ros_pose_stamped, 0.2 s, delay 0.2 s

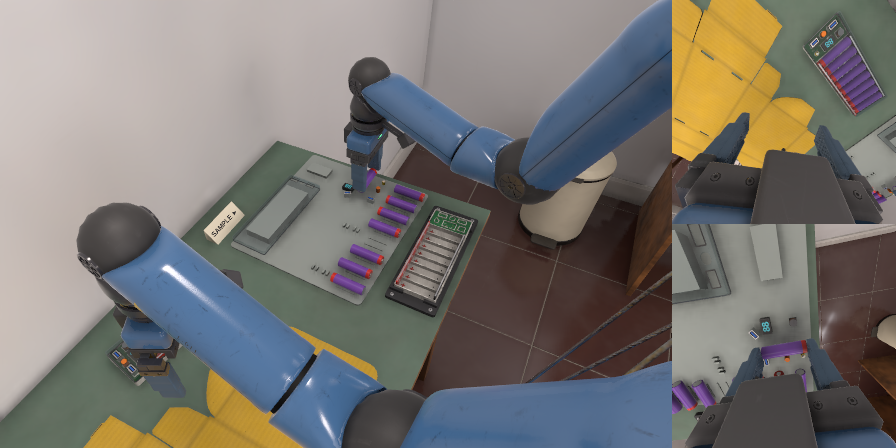R 485 -411 45, 0 0 -100, -12 -99 0, 63. L 571 109 148, 0 0 -100, 33 -94 -1, 94. Camera 261 310 717, 26 -62 -74, -93 -35 -3
right_pose: {position: {x: 0.4855, y: -0.4107, z: 0.0447}, orientation: {x: 0.998, y: -0.060, z: 0.002, w: 0.002}}
right_gripper: {position: 0.0629}
left_pose: {position: {x: 0.5714, y: 0.1095, z: 0.1476}, orientation: {x: -0.986, y: -0.168, z: 0.001, w: 0.002}}
left_gripper: {position: 0.0940}

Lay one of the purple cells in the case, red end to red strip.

right_pose: {position: {x: 0.4683, y: -0.3869, z: 0.0642}, orientation: {x: 1.000, y: 0.019, z: 0.003, w: 0.002}}
right_gripper: {position: 0.0571}
left_pose: {position: {x: 0.5714, y: 0.1096, z: 0.1476}, orientation: {x: -0.986, y: -0.168, z: 0.001, w: 0.002}}
